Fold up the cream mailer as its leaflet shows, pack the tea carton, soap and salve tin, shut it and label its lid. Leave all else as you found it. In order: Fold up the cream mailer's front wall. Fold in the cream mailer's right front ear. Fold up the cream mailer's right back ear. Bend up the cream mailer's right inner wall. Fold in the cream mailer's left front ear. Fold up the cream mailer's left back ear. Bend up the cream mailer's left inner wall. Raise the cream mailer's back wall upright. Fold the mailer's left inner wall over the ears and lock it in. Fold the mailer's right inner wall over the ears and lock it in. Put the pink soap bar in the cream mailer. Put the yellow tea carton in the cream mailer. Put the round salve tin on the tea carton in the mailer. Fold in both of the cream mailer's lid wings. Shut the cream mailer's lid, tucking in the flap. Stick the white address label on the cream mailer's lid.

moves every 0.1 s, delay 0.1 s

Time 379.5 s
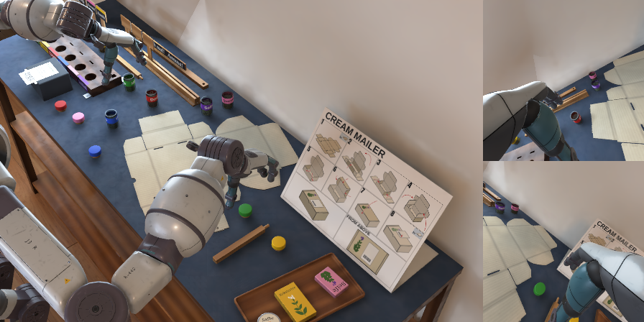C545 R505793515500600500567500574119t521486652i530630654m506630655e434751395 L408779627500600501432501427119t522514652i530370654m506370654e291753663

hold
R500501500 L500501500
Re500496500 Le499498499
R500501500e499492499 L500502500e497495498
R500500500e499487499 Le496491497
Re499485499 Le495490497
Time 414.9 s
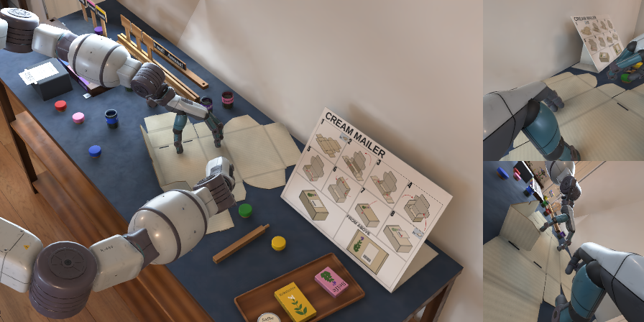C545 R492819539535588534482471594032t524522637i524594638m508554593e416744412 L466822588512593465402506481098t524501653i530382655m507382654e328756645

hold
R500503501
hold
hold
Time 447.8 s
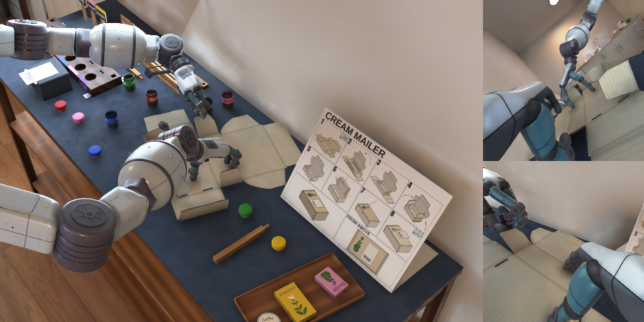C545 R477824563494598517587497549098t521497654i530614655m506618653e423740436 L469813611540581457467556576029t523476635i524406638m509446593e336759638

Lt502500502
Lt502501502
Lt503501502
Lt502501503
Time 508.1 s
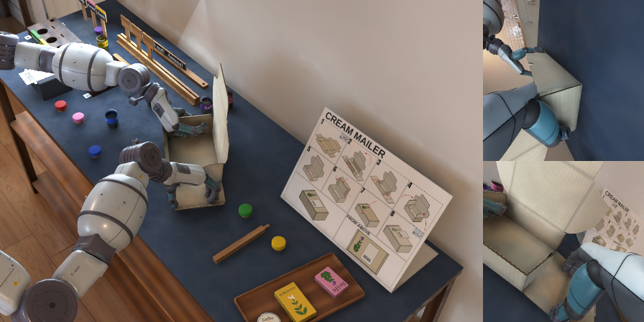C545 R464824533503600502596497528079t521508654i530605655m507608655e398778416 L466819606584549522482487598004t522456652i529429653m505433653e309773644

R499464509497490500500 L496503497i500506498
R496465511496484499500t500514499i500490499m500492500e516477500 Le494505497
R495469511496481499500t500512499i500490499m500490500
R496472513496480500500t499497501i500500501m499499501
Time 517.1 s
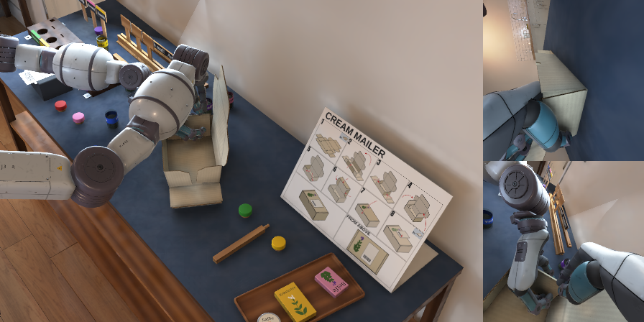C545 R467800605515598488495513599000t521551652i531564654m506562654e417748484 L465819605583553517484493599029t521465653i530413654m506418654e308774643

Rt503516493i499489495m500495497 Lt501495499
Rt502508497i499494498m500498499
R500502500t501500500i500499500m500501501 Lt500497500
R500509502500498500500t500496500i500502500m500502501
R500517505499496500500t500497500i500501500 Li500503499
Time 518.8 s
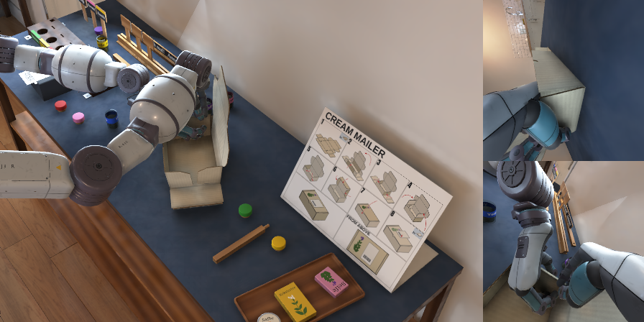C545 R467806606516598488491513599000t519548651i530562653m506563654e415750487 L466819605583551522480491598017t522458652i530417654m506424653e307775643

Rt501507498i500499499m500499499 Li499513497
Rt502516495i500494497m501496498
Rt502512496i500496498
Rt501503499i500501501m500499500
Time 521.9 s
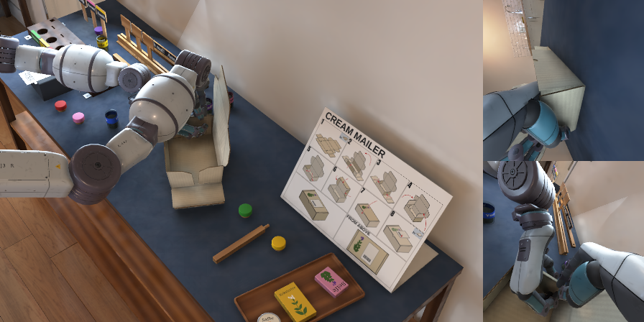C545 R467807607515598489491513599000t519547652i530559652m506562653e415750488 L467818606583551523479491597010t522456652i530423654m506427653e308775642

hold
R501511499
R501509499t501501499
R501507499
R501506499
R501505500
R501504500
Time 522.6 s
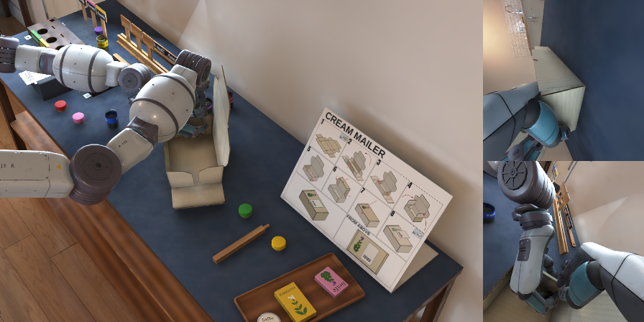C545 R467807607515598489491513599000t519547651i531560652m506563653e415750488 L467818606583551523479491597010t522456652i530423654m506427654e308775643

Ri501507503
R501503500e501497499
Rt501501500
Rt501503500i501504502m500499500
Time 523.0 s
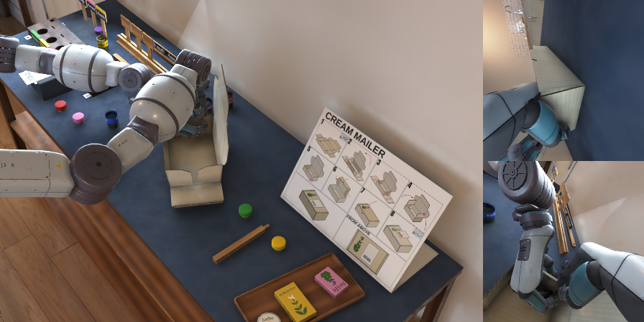C545 R467806607515598488491513599000t519547651i531561653m506563654e415750488 L467819606583551522480491597008t522454652i530424653m506428653e308775643

Rt502512496i500498499m500496498
Rt503521492i500492496m501493497
Rt503514495i500496498m501496498
Rt502505499i500502501m500499500
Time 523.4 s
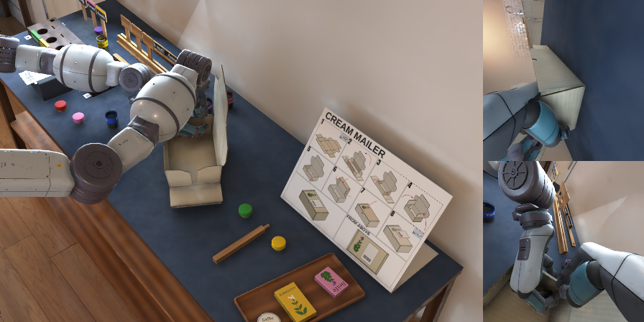C545 R467806607515598488491513599000t519551650i532559652m506561653e415749487 L467819606583551522480491598007t521454652i530424653m506427653e308775642

Rt501498501i500507503m499501501
Rt500497501i500507503m499502501
R500502501m500501500
hold
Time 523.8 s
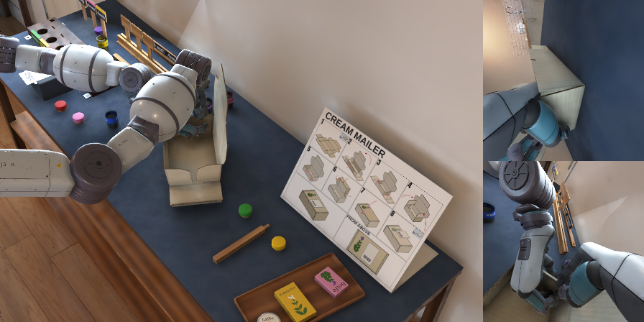C545 R467806607515598488491513599000t519547651i531561653m506563654e415749487 L467819606583551522480491598007t522454652i530424653m506428653e308775642

R500503501 Lt504477491i499511496
Rt502509497i500500499m500497499
Rt503519493i500493497m501494497
Rt503521491i500492496m501493496
Rt502512495i500497499m500497498
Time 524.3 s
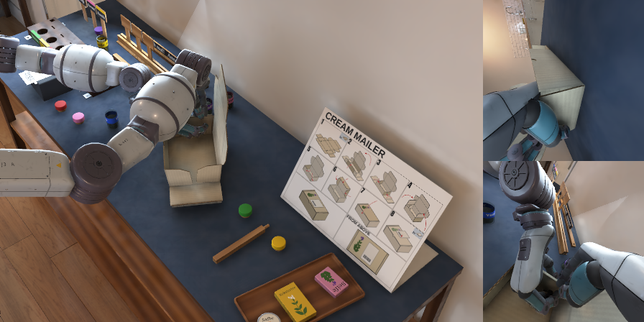C545 R467806607515598488491513599000t519550650i531560652m506562654e415749487 L467819606583551522480491598007t522454652i530425653m506428653e308775642

Rt501503498i499503501m499499499
Rt500496501i500508503m499501501
Rt500496501m500502501
Rm500501501
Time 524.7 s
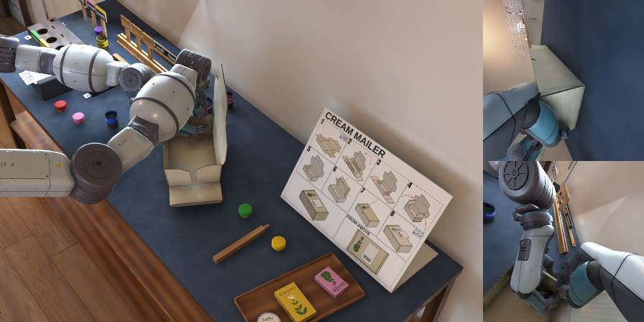C545 R467806607515598488491513599000t518549650i532560652m505562653e415749487 L467819606583551522480491598007t522454652i530425653m506428653e308775642

hold
R500504500t502509497i500501500m500497498
R500506500t503519493i500494498m501494497 Lt503483494i500508498m500506498
Rt504523491i500491496m501493496 Lt501494498i500503499m500502499
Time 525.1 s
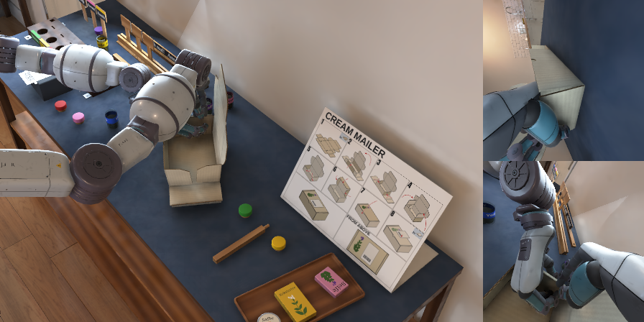C545 R467806607515598488491513599000t518550650i531560652m505562653e415749487 L467819606583551522480491598007t522454652i530425653m506428653e308775642

R500506500t503514494i500496498m501495497 Lt500501500i500499500m500500499
Rt502506498i499502501m500498499 Lm500499500
Rt501498500i499508503m500501501
Rt500495501i500509503m500502501 Lt500499500i500500499
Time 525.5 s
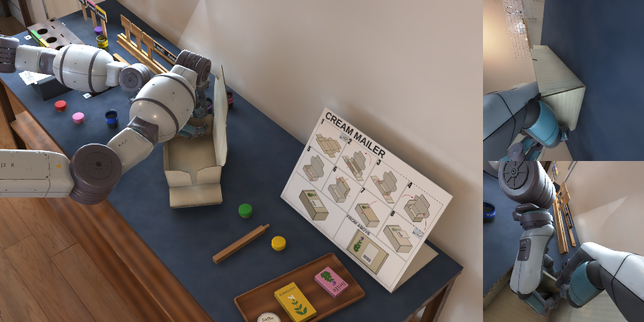C545 R467807607516598488491513599000t518551650i532559652m506562653e415749487 L467818606583551522480491598012t521457652i530422654m505426654e308775642

Rt500495501i501509503m500502501
Lt500499499
Rt501498501 Lt500498499i500502500m500500499
Rt501504499i501505502m500499500
Rt503515495i500498499m500496498 Lt501495499i500500501m500501500
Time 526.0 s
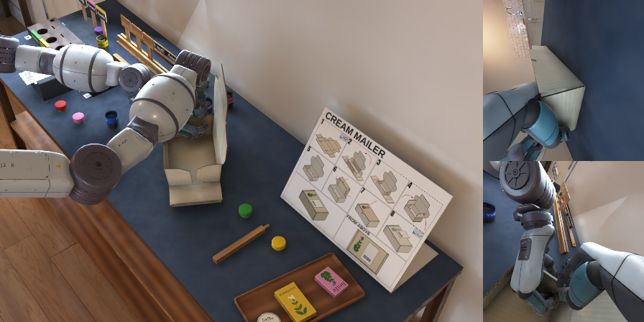C545 R467807607516598488491513599000t518546651i532560652m506562653e415750487 L467818606584550521481491598013t521457652i530421653m505426654e308775642

R501505501t504524491i500492497m500493497 Lt501489497i500504499m501504499
Rt503517494i500496499m500496498 Lt502484495i500508497m501506498
Rt502508498i500502501m501499500 Lt502484495i500509497
Rt501500500i499507503m500502501 Lt502482494i500508498m500506498
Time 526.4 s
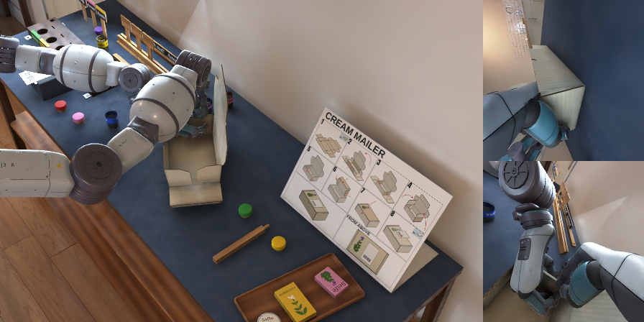C545 R467807607515598488491513599000t519551650i533558651m505561653e415749487 L467818606583551522480491598008t522454652i530424653m506427653e308775642

R500502500t500496501i500509503m500503501 Lt502481493i500507498m500506498
R500501500 Lt502480492i500507498
Lt503478491i500509497m500508497
hold
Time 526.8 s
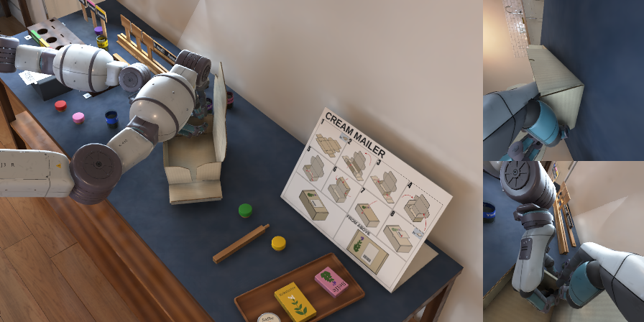C545 R467807607515598488491513599000t518548651i532561652m506563653e415749487 L467819607583551522480491597004t522453651i530427652m506429653e308775643

Rt502509497i501500500m500497499
Rt503519493i500493497m501494497
Rt504523491i499490496m501492497
Rt503515494i499496498m501495498
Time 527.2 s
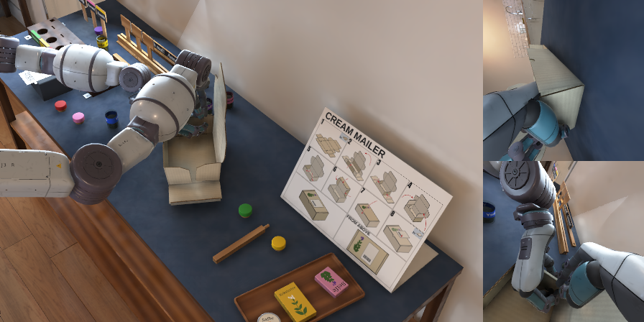C545 R467807607515598488491514599000t519551650i532560652m506562653e415749487 L467819606583551522480491598004t522452651i530427652m506429653e308775642

Rt501506498i499501501m500498499
Rt501499500i499506502m500501500
Rt500495501i500508503m499502501
hold
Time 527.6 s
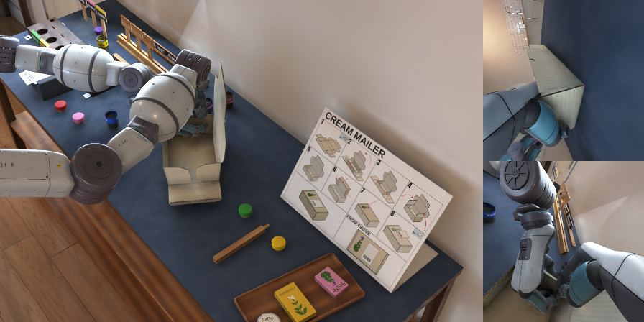C545 R467807607515598488491514599000t519551650i532560652m506563654e415749487 L467818607584550522480491598004t522452651i530427652m506429653e308775642

R501502501
R501501502
R501502503t502509497i501500500m501497498
R500505503t503519493i500494497m501494497
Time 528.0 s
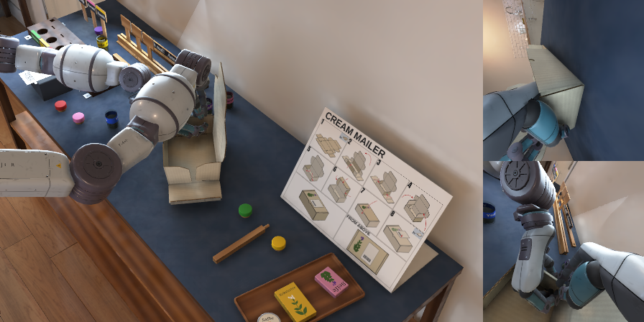C545 R467806607515598488491514599000t518547651i532561653m505563654e415749487 L467818607584550522480491598004t522452651i530427652m506429653e308775642

R500508501t503523491i500491496m501492496
R500510499t502514495i500497499m500495498 L500502498
R500513498t501506498i499503502m500499500 L501503497
R500516497t501499500i499508503m500502501 L501505497
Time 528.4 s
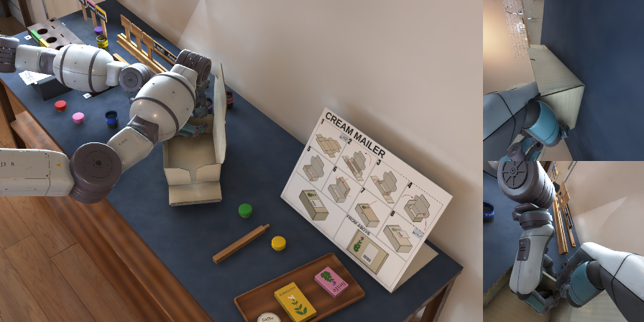C545 R467807607516598488491513599000t518552650i533557651m506561653e415749488 L467818606583550522480491598004t522452651i530427652m506429653e308775642

R501519498t501495501i500511504m500503502 L501508498499500499500
R501521499t501496501 L501511498498500499500
R502523499i502511505 L501513498498500500500
R502524499 L501515498498500500500
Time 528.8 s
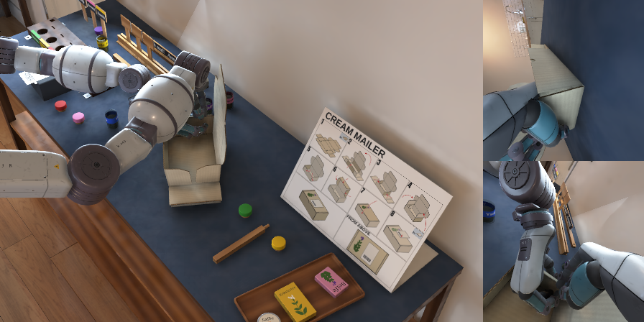C545 R466807607516598489490512599000t517548650i531557651m506560652e414750488 L467819606584550522479492597004t521453651i530428652m506429653e309775642

R502525499t501499500i503512505m499505503 L501517498498500499500
R502526500t501499500 L501518499
R502527500i503514505 L502519499498501498500
L502520499
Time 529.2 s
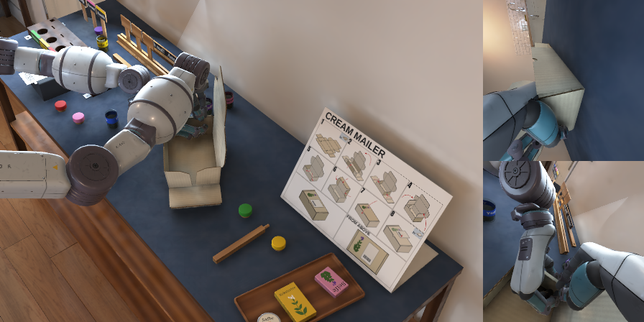C545 R466808607517598490491512599000t517545650i531554650m506558650e414751488 L467820606583552523478493597004t517453651i530429652m505429653e309776641

R503527500t501500500 L502521499
Ri504516506
Rm499507505
hold
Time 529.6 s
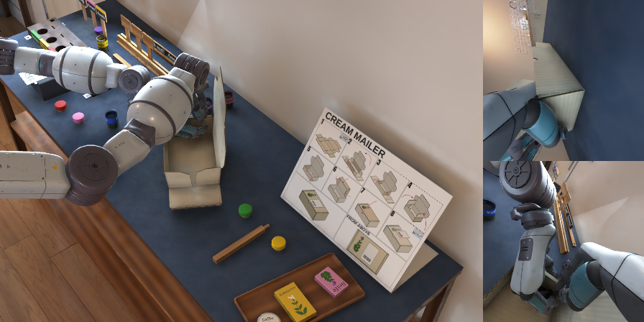C545 R466808607517598490491512599000t517544650i531553650m506558650e414751488 L466820606582553523477494597004t516453651i530429652m505428653e309776641

Rt501500500
Rm499508505
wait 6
R502515501 L502515499501503497500
R502502500 L501511499502503498500
R501489499 L500506498502504498500
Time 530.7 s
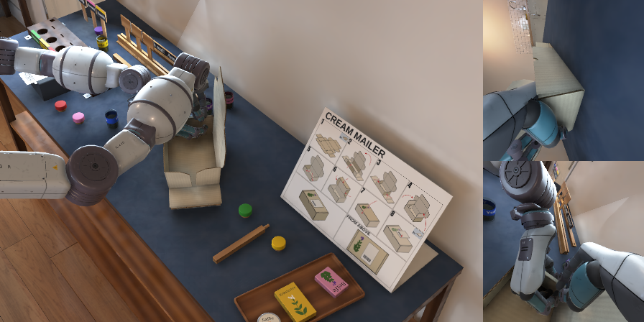C545 R466808606517598489491512599000t517544650i531554650m506558650e414751488 L466820606581554522477494597004t516453651i530429652m505428653e309775641

R500478497e507488491 L500503497502503499500t506482494i500506498m501506498
R499480497t502511497i501501500m500498499 L499501496502503500500t501494498i500502499m500502499
R499491497t504522493i498487494m501493496 L499499496501503501500t499500500i499500500m500499500e503494502
Rt504525492i497484493m501492496 L499498497499503502500t499500500i500499500
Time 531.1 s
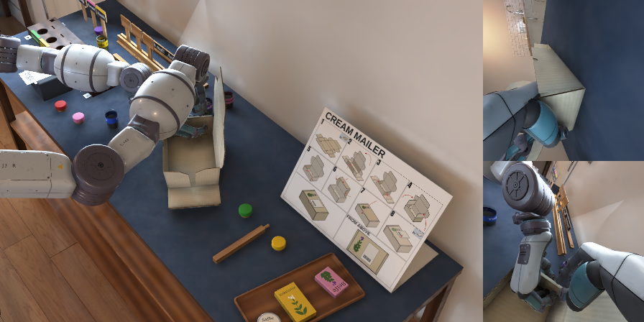C545 R466801606516598488491513599000t518547650i534567655m505564654e417748485 L466820606582554521481491598005t518454651i530428652m506429654e309775643

Rt503515495i498491496 L500497500499503503500t499500500m500499500
Rt501506499i497497499m501497499 Lt499500499i500499500m500499500
Rt500498501i497502501m501499500 Lt499502499i500498500m500497500
Rt500491503i498506502m500501501 Lt501509500i500491501m500491500
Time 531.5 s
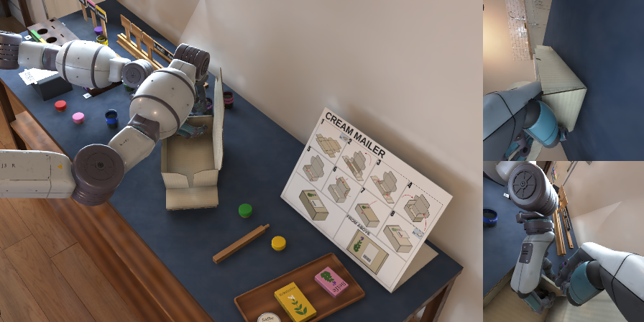C545 R466800605516598488491513599000t519557648i534561653m505563653e417747485 L466818605581556518485491598009t517456652i530426652m506427654e311772644

Rm500501501 Lt503512501i500487501m500491500
Rt500492502i500503501 Lt505512502i500487502m500494501
Rt500501499i500498499m500499499 Lt503505501i500490501
R500503500t502514495i499490496m500495497 Lt502500501i500494501
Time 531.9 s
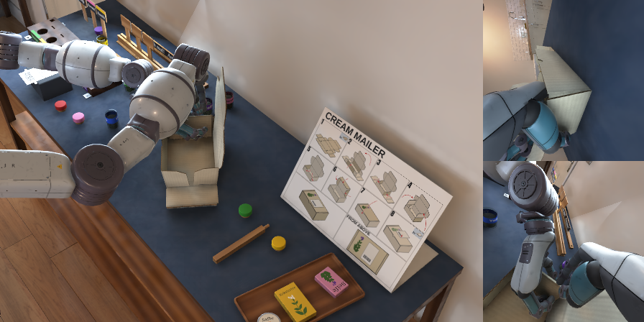C545 R466800605516598488491513599000t519548651i532567654m505564655e417747485 L466818604581556518485491598032t520468653i530412654m506418654e311772643

Rt504524491i498484493m501492496 Lt501496500
R500503500t503518493i498488495m501494497 Lt501491498i500505499m500502499
Rt502509497i498494498m501497499 L499504500t501489498i500509499m500503499
Rt501501500i498499500m500499500 Lt500494499
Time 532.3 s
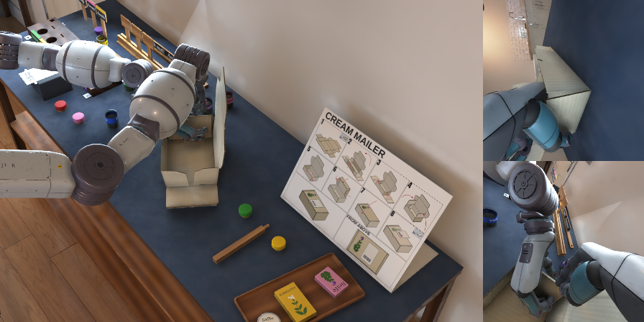C545 R466801605516598488491513599000t520555649i533562653m505562653e417747485 L466818605581556518485491598032t522465653i530407655m506417654e311772643

Rt500494502i499503502m500501501
Ri499503501m500501500
Rm500501500 Li500502500
R502506501500502500500t500502499i499497498m500499499 L500502500500499499500t501500500i500501500
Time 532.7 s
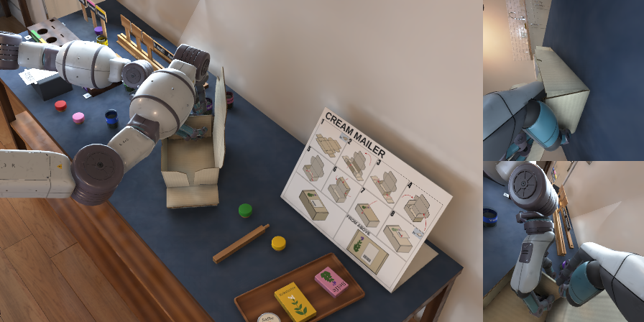C545 R466801605516598488491513599000t520550651i532565655m506563654e417747485 L466819605581557518485491598024t521461652i530413654m506420654e311772643

R504513504500505500500t502514495i499490496m500495498 L501502500499498497500
R504517504500505501500t503523491i499484493m501492496 L502502500498498496500t500501501i500501500
R502514503t503519493i499487495m501494497 L502502500
R502510500500501500500t502510496i498494497m501497498 L502502500500499498500
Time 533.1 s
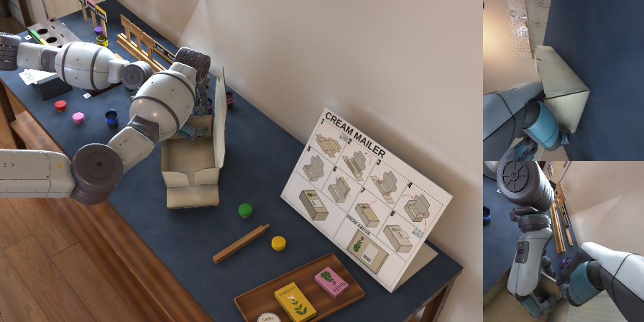C545 R467805607514598487495513599000t520553650i533562653m505562653e416749487 L466818605582555518483493598026t522462653i530412654m506420654e310773643

R501509499t501502499i497500500m500499499 L503501499501499498500i500500499m500499501
R500509498t500495502i498505502m500501501 Lt500494498i500504499m500501500
R500508499t500495501m499502501 L502502501500500498500t501484495i500510498m501505499
Ri500505502 Lt502475491i500515496m501508497
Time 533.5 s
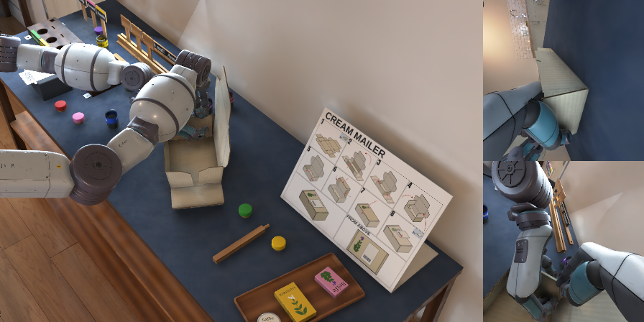C545 R468806606514598488496513599000t519552650i532561653m506563654e415750487 L467818604583553519482493598026t522463653i530413654m505419654e310774642

Rt501497500i501506502m500501500 L501503501t502476492i500513497
Lt503477492i499512497m500506498
Rm500501501 L501502499
Lt503478492i499511497m500506498
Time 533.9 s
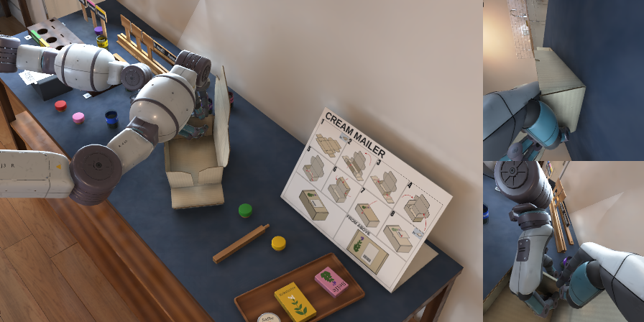C545 R467807606514598488496513599000t518548651i531559652m506563654e415750487 L467819606583552519482493598014t521457651i530420653m506425652e309775642

L501502499i500511497
Rm500501500 Lt502489497i500505499m500503499
Lt500501500i500499500m500499500
Lt501496499i500501500m500499501
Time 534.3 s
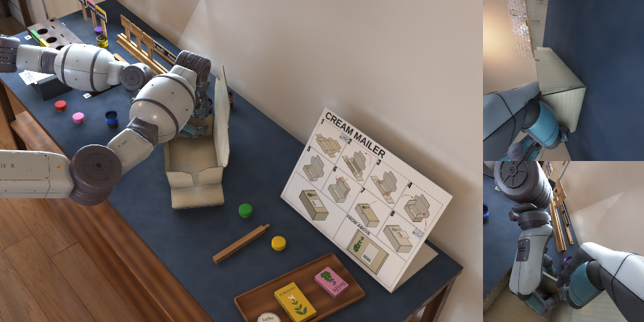C545 R467807606514598488496513599000t518548651i531559652m505563654e415750487 L467819605583552519482493598014t521457652i529420653m506425653e309775642

Lt502484495i500508498m500503499
Lt504474491i500514496m500507498
hold
R501505500t501500501
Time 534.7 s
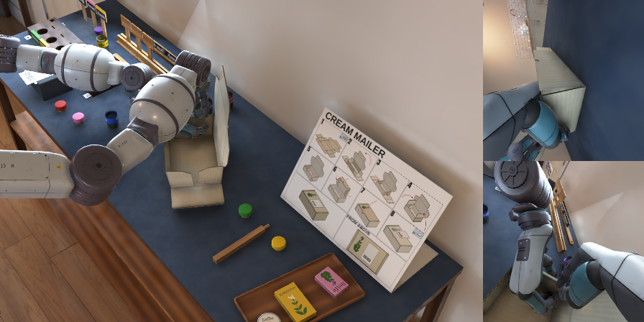C545 R468807606514598488496513599000t518548651i531559652m506563653e415750487 L467819606583552519482493598011t521456651i530422653m506426653e309775642

R501503500 Li500511497
R501502500i501506502
Rt502501500
Ri500505502 L501502498
Rt502503499i500504502m500499500
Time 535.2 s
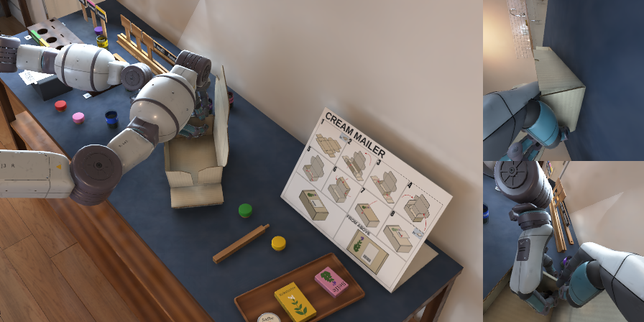C545 R468807606514598487496513599000t518548651i531560652m505563654e415750487 L467819606583552519482493598011t521456652i530423653m506426653e309774642

Rt501501500i500505502m501500500
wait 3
R500505501
R500506501 Lt503483494i500508497m500504498
R500506501 Lt501494498i500503499m500501499
Lt500501500i500499500m500499500
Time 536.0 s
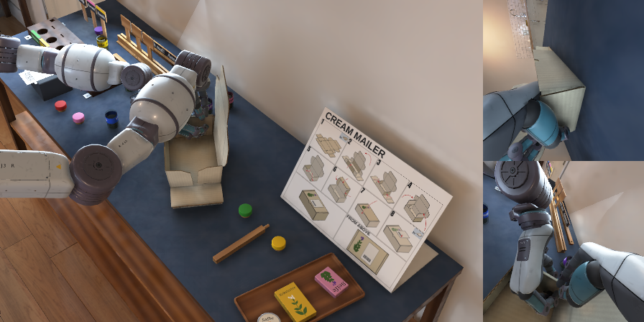C545 R468807606514598488496513599000t518548652i531560652m506563653e415750487 L467819606583552519482493598011t521456652i530422653m506426653e309774642

hold
Li500499500m500499500
Lt500499499m500499500
Lt501503501i500496501m500499501
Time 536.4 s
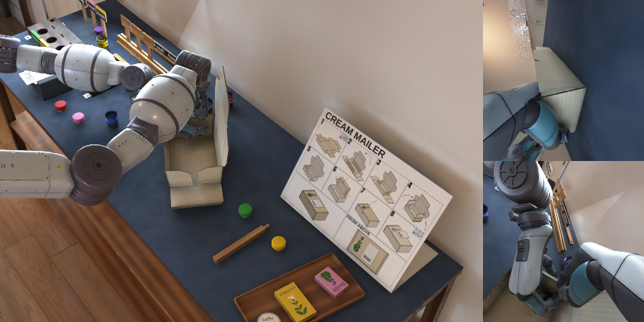C545 R468807606514598488496513599000t518548652i531560652m506563653e415750487 L467819605583552519482493598016t520459652i530420653m506425653e309775642

Lm500502501
L501502501t501503501i500497501
R501504500 Lt501497500i500501500m500499500
R501503500 Lt501487497i500507499m500501499
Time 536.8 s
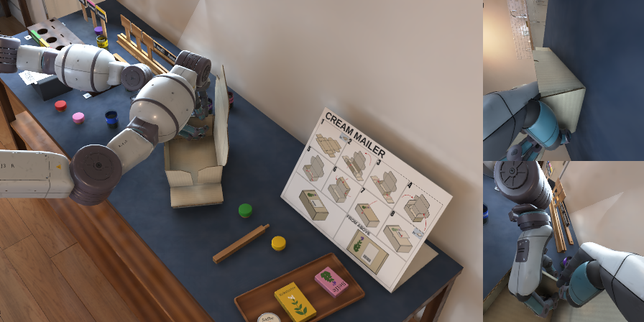C545 R468807606514598488496513599000t518548652i531560652m506563653e415750487 L467819605583552518483493598021t521462653i530416654m506425654e309775642

Lt502477493i499514496m500505498
Lt502476491i499516495m501508497
R500503500 Li500511496
L500500498500500499500t503479492i500510497m500508497
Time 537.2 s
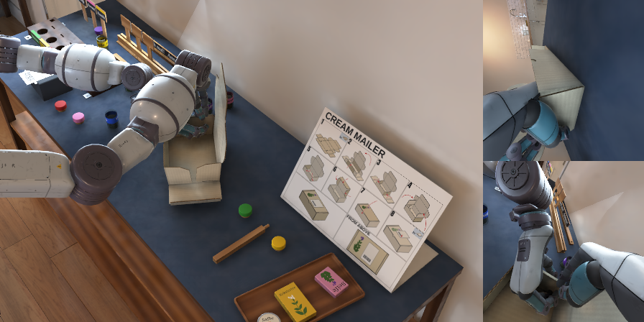C545 R468807607514598487496513599000t518548652i531560653m506563654e415750487 L467819606583552519482493598006t521453651i529426652m506428653e309775642

hold
Lm500507497
Rt502501500 Lt502479492i500508498m501508497
Ri501504502
hold
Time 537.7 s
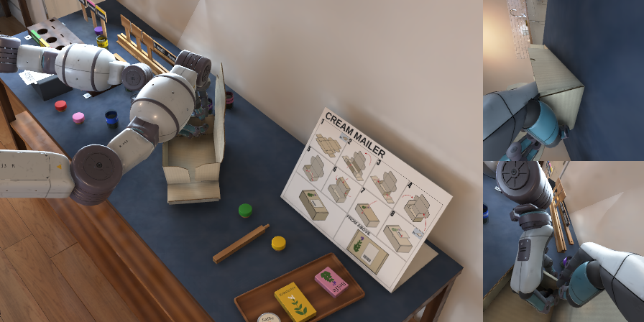C545 R468807606514598487496513599000t518548652i531560653m506563654e415750487 L467819606583552519482493598004t521453651i530427652m506429653e309775642

Li500508497
R500502501 Lt502478492
R500501502
R499501503
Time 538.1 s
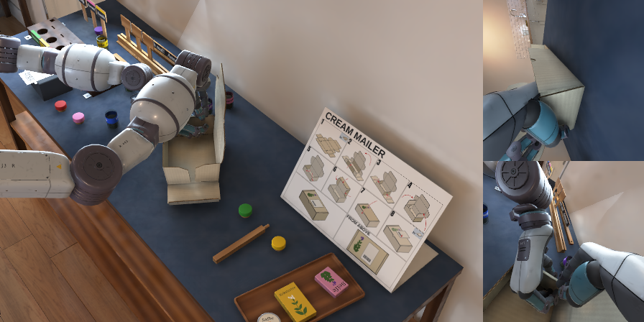C545 R468807606514598487496513599000t519547652i531560653m506563654e415750487 L467819606583552519482493598004t521453651i530428652m506429653e309775642

R499503504
R499506503
R499508501 L500501497500499499500
R500511499 L500502497500498499500
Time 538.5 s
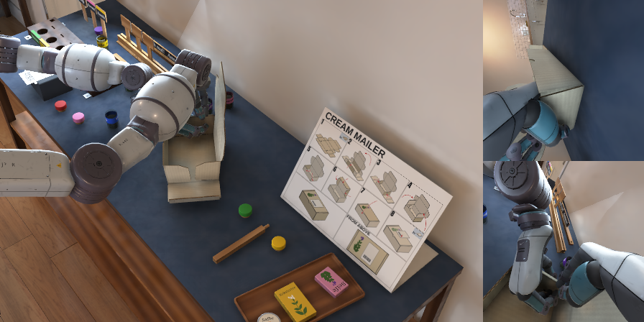C545 R468807607514598487496513599000t518547652i531559652m506563653e415750488 L467819606583552519482493598004t522453652i530427653m506429653e309775642

R500514498m499501501 L501504497500497499500
R500516497t501502499i501508502 L501506497
R500518498i501508503 L501509498499498500500
R500520499m500503502 L501512498499498500500m500510496
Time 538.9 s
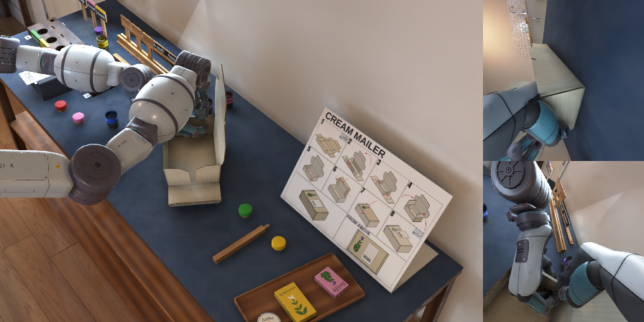C545 R468807607515598488496513599000t518545652i530556651m506560652e415750487 L467819606583552521480493598004t521453652i530428652m506428653e309775642

R500521500i501510504 L501514499
R501522500i502511504 L501515499
Rt502503499 L501515500499500499500t506478492i499509497m501508497
hold
